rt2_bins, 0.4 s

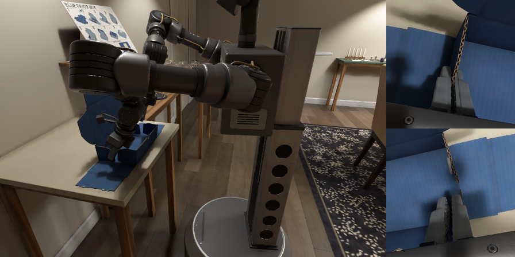R 468 -29 859, 26 -2 -97, -10 -99 -1, 6. L 523 186 795, 48 -7 -87, -14 -99 0, 3. Base. Camera 172 867 1242, 7 -90 -43, -100 -8 1

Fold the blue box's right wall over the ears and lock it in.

0 129 62 111 130 152 129 255 126 130 124 127 130 131 253 128 128 128
